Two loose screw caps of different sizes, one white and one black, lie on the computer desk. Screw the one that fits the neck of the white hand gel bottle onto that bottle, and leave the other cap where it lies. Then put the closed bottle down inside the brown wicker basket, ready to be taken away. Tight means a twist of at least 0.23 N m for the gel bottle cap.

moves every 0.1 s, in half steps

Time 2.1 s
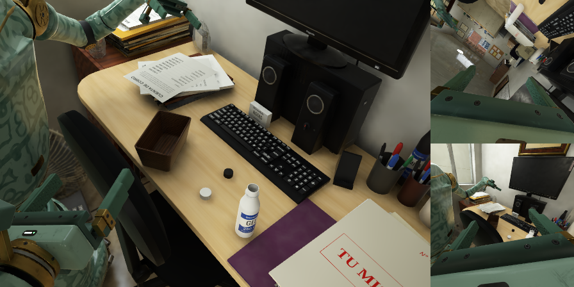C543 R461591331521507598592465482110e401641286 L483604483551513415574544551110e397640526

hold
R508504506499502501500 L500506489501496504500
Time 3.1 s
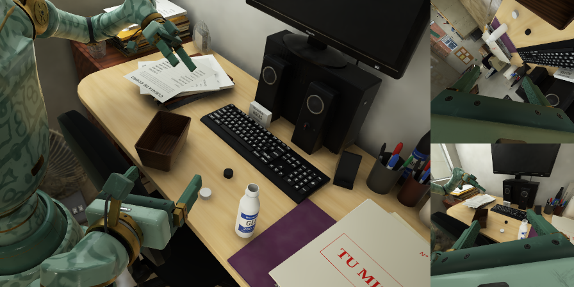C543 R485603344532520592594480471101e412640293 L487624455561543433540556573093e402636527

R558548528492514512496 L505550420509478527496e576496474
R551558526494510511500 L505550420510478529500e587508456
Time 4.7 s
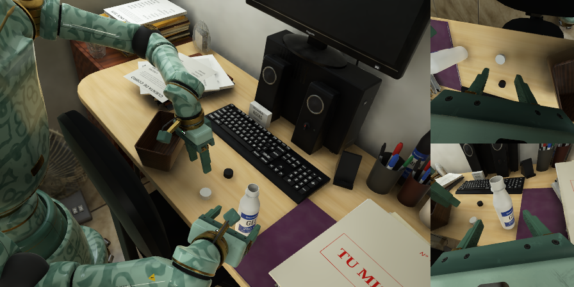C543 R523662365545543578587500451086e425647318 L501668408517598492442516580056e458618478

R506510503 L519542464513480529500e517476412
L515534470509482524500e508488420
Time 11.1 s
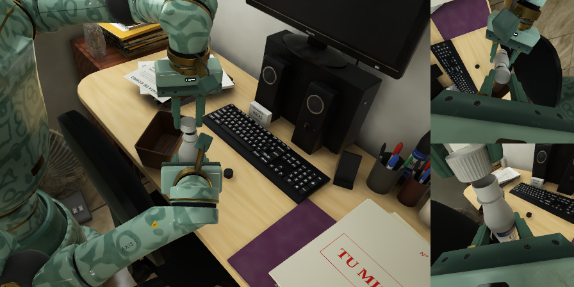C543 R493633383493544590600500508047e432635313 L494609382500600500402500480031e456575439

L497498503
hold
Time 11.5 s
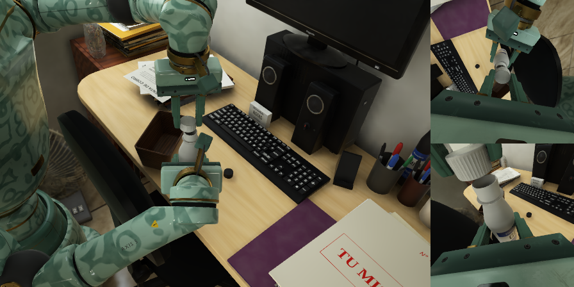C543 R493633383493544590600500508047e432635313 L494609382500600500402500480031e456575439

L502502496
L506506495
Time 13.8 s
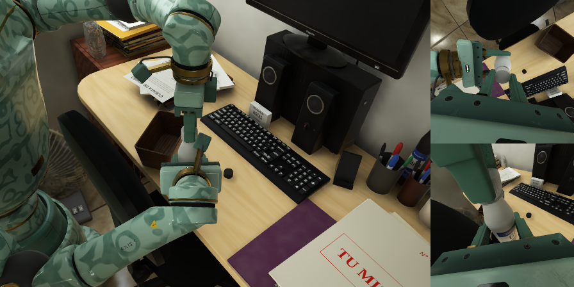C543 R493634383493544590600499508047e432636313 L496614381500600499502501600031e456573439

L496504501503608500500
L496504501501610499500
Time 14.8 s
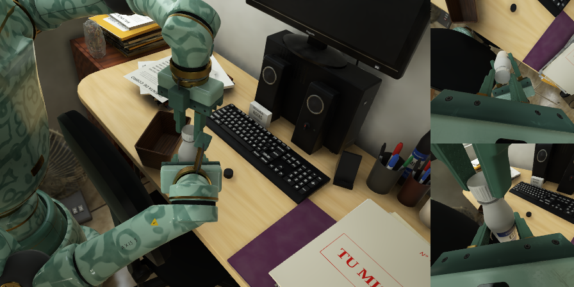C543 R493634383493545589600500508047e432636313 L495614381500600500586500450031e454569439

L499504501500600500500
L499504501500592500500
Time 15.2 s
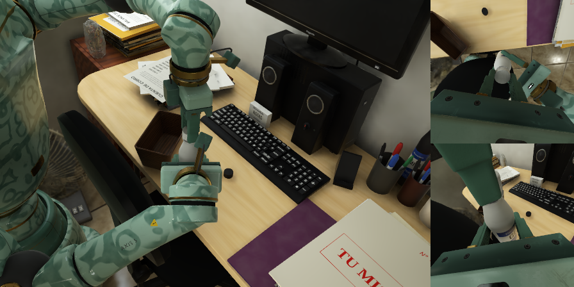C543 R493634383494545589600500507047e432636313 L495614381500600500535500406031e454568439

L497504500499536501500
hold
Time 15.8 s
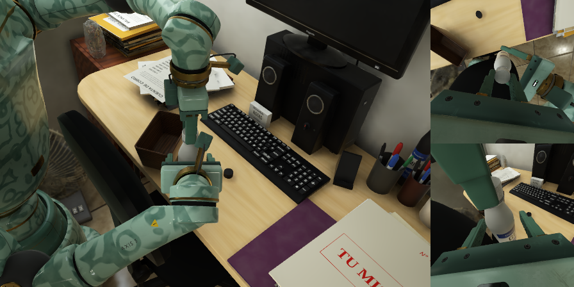C543 R493633383493544590600500508072e432635313 L495615381500600500520500402031e454568439

hold
R499500496500500500505
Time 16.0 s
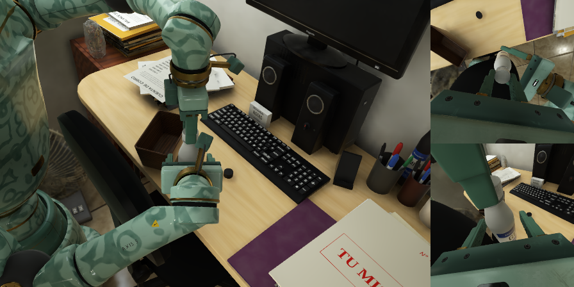C543 R493633383493544590600500508077e432635313 L495614381500600500519500402031e454568439

R501494469
R503488438499500499503e494486473 L498498504
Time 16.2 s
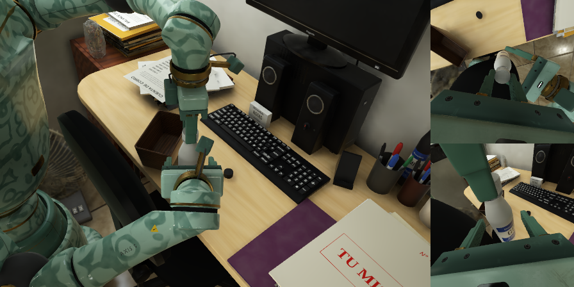C543 R494632378493544590600500508080e432635311 L495614381500600500519500402031e454568439

R502486414493500498500 L491500519500496500500
R504484404483500499500 L484504542500494500500
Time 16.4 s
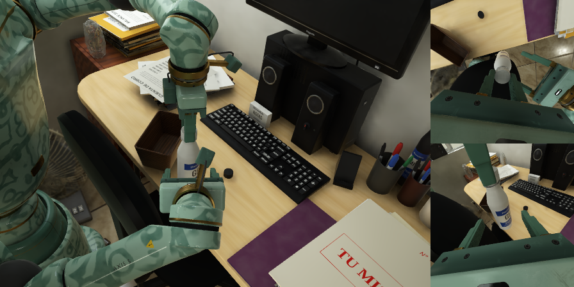C543 R495631368493547588600500508080e431632307 L494615384500600500521500402031e455568442

R505482411477498499500 L476508568499490499500
R503484427477498499500 L468510589500486500500
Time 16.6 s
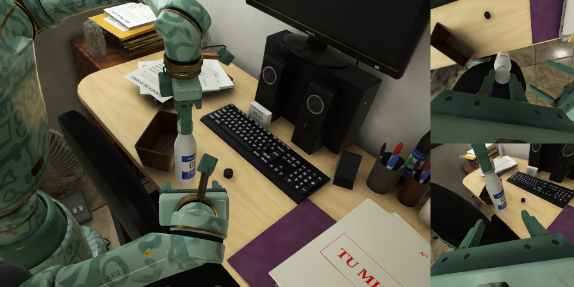C543 R495629360493553585600500508080e431625302 L492616389501600500524500403031e457567452

R500490459484500501500 L465512598499484501500
R499496487 L463512596499484501500
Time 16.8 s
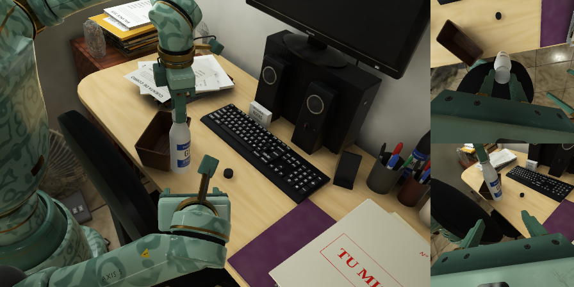C543 R496628355493558581600500508080e432621299 L487619402501600499531499405031e458567465

R499500499 L465512598501484501500
Re499500499 L466510596501484501500e487514599
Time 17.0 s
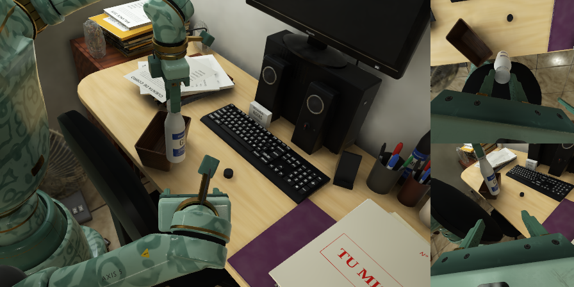C543 R496628354493558581600501508080e432621299 L483620413501600499537499407031e457568477

L466508596501486501500
L466506599501486501500
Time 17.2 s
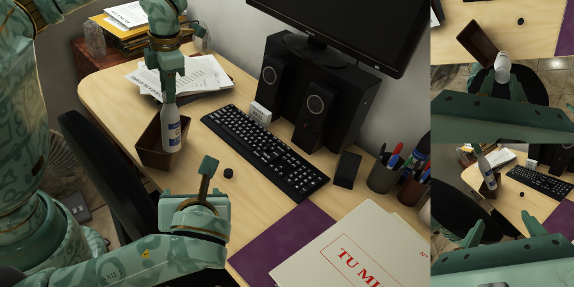C543 R496628354493558581600501508080e432621299 L479622423500600499541499409031e454570488

L466504599501484501500
L468504595501484501500
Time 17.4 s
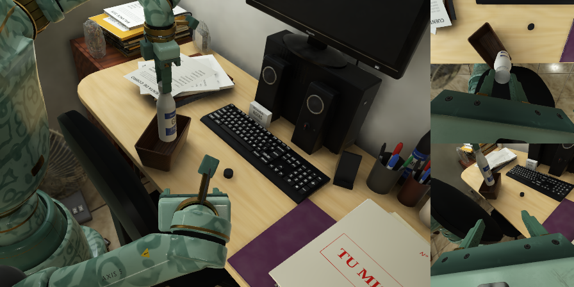C543 R496628355493558581600501508080e432621299 L475622434500600499547499412031e450571498

L473504577503488500500
L479502554503492500500
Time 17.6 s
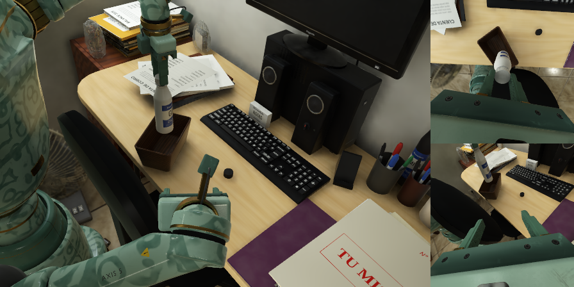C543 R496628355493558581600501508080e432621299 L472623441500600500550500413031e446572506

L489500529500494500500
hold
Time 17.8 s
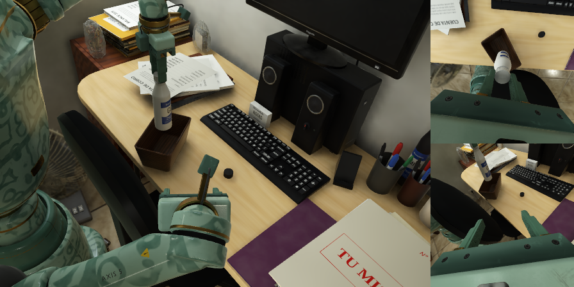C543 R496628355493558581600501508080e432621299 L471623443500600500552499414031e444573509

hold
hold
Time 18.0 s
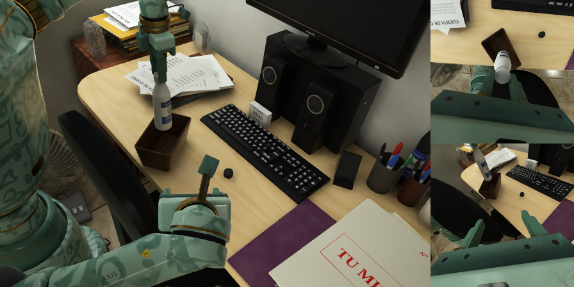C543 R496628355493558581600501508080e432621299 L471623443500600500552500414031e443573509

hold
L500522500
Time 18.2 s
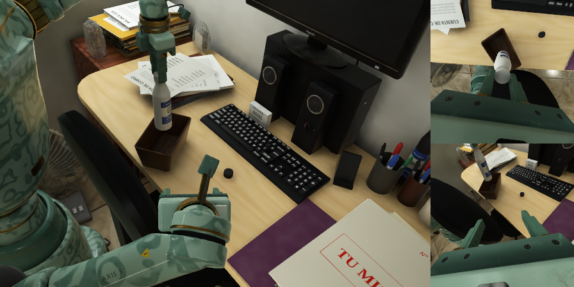C543 R496628355493558581600501508080e432621299 L471623443500600500552500414031e444573509

L501550499503500500500
L503576500
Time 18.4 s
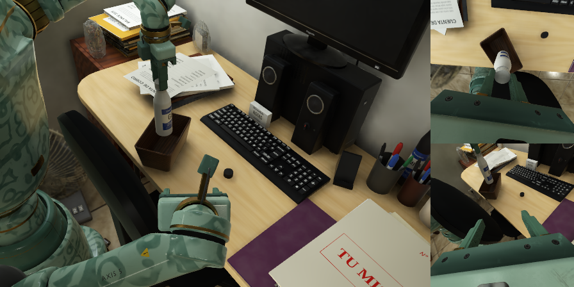C543 R496628355493558581600501508080e432621299 L472631443500600501552501415031e445576509

L501586499
L499576499
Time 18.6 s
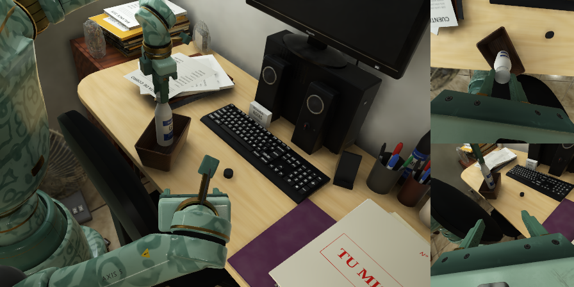C543 R496628355493558581600501508080e432621299 L472639443500600502552501415031e446581509

L499556499
L499536499
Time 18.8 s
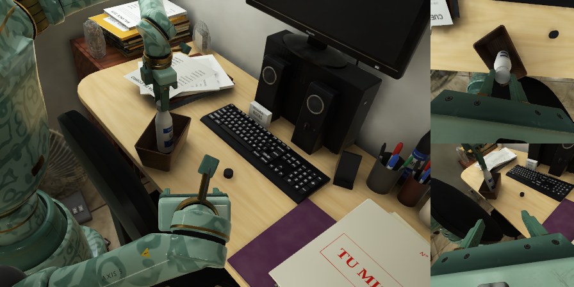C543 R496628355493558581600501508080e432621299 L472646443500600502552501415031e447584509

L497520500497500500500
L497510500
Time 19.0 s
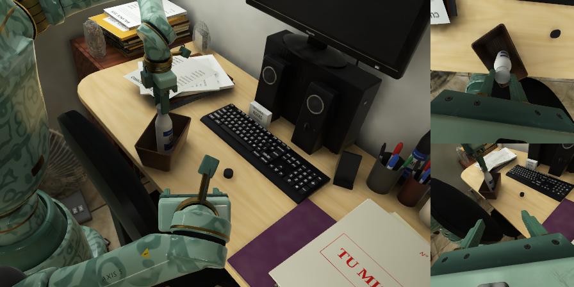C543 R496628355493558581600501508080e432621299 L472649443500600501552501415031e447586509

L499508501
hold
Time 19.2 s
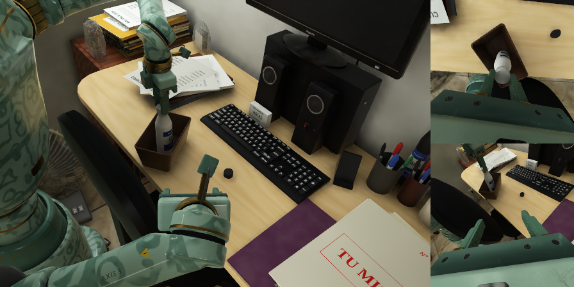C543 R495628355493558581600501508080e432621299 L472649443500600501552501415031e447586509

hold
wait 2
L500498500
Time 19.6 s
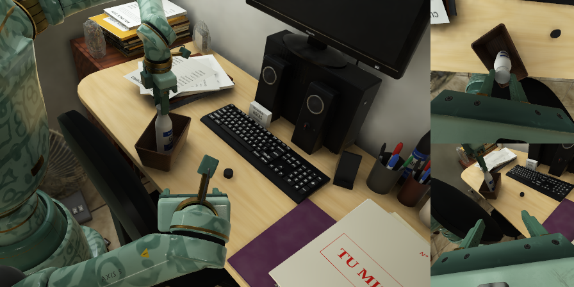C543 R495628355493558581600501508080e432621299 L472649443500600501552501415031e447586509

hold
hold
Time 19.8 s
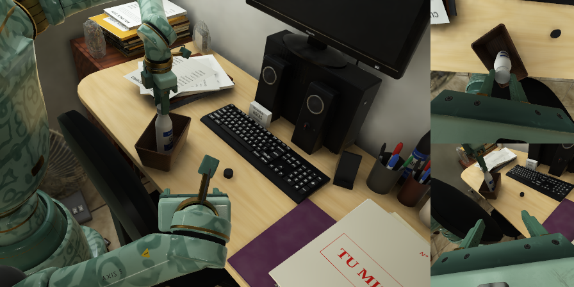C543 R496628355493558581600501508080e432621299 L472649443500600501552501415031e447586509

hold
L499500501500500500525
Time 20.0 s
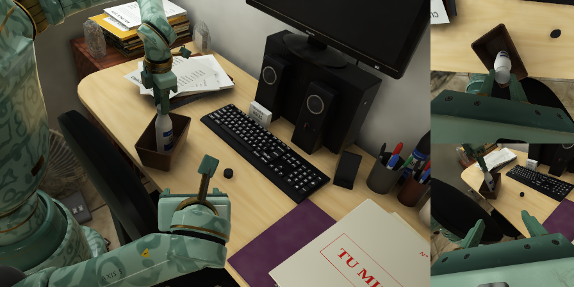C543 R496628355493558581600501508080e432621299 L472649443500600501552501415031e447586509

hold
hold
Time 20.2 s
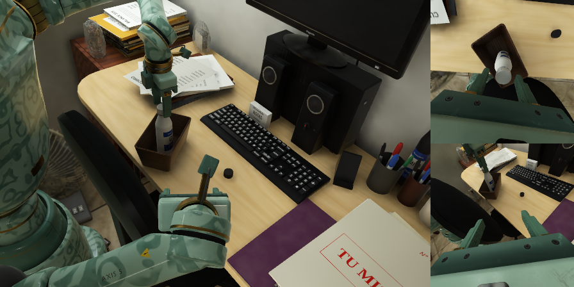C543 R496628355493558581600501508080e432621299 L472649444500600501552501415056e447586509

hold
L499498499500500500507
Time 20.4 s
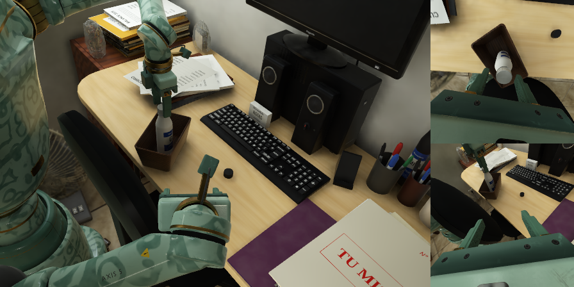C543 R496628355493558581600501508080e432621299 L472649444500600501552501415056e447586509

L499484499
L499462501501500499511
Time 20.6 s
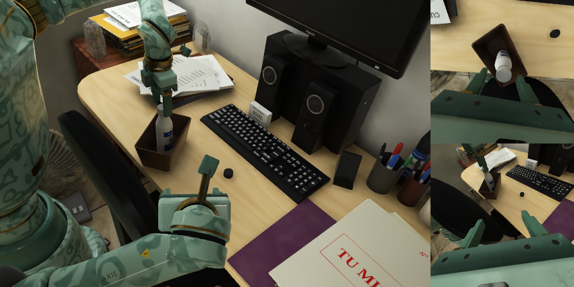C543 R496628355493558581600501508080e432621299 L472647443500600501552501415074e447586509

L499436501
L497416500500500500506
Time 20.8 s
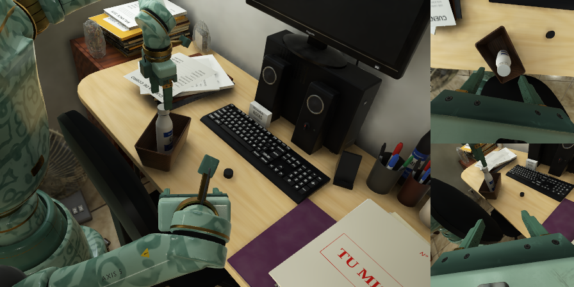C543 R496628355493558581600501508080e432621299 L472639443500600501552501415080e446582509

L499418501
L499432501
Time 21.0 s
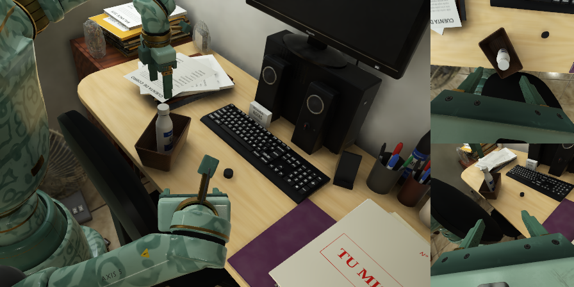C543 R496628355493558581600501508080e432621299 L472630443500600500552500415080e445577509

L499458501
hold
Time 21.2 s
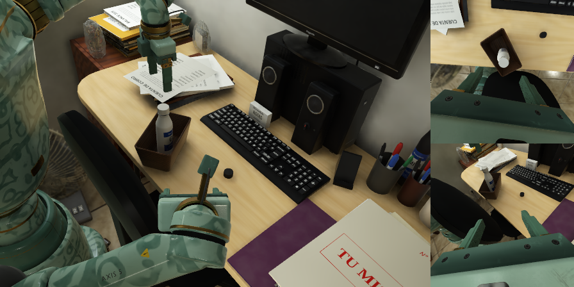C543 R496628355493558581600501508080e432621299 L472627443500600500552500415080e444575509

L500496500
hold
hold
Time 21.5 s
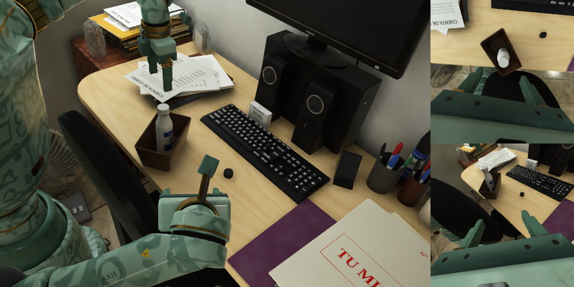C543 R496628355493558581600501508080e432621299 L472626443500600500552500415080e444574509

L497500500
hold
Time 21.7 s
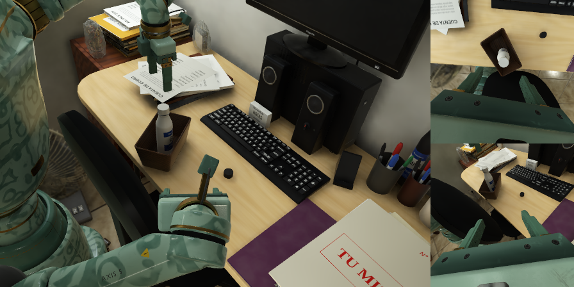C543 R496628355493558581600501508080e432621299 L472626443500600500552500415080e444574509

hold
hold
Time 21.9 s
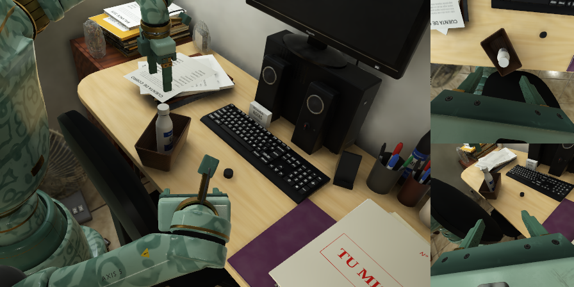C543 R496628355493558581600501508080e432621299 L471626443500600500552500415080e444574509

hold
hold
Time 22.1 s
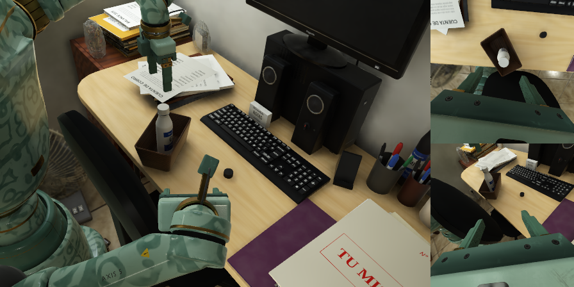C543 R496628355493558581600501508080e432621299 L471626443500600500552500415080e444574509

hold
hold
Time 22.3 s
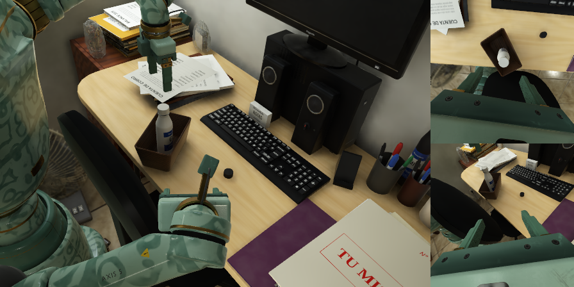C543 R496628355493558581600501508080e432621299 L471626443500600500552500415080e444574509

done
